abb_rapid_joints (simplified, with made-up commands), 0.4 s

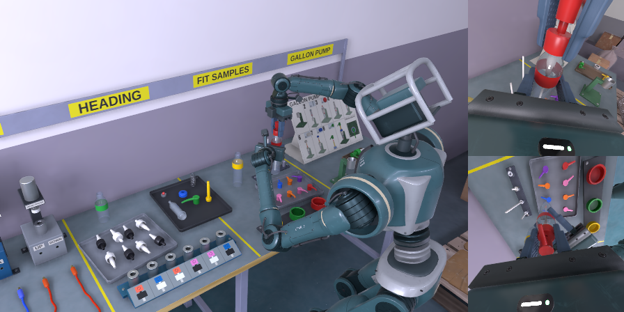R joints 110 16 -94 64 107 -99 155, 544 -84 271, 0 0 -100, -96 27 0, 30. L joints 44 10 -35 93 -108 53 -30, 545 -86 205, 32 -92 -23, -94 -33 0, 40. Torso joints 346. Base. Camera -304 1161 1052, 56 -65 -51, -75 -66 0
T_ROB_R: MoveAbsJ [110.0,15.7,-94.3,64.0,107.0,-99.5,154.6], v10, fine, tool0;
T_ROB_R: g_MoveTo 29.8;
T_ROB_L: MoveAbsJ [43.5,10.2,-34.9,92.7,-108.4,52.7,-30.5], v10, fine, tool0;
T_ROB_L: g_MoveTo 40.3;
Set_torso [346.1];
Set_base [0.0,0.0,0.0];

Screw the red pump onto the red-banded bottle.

T_ROB_R: MoveAbsJ [110.2,15.6,-94.7,64.0,107.3,-99.3,168.5], v10, fine, tool0;
T_ROB_R: g_MoveTo 43.8;
T_ROB_L: MoveAbsJ [43.7,10.2,-35.0,92.6,-108.6,52.9,-30.2], v10, fine, tool0;
T_ROB_L: g_MoveTo 30.8;
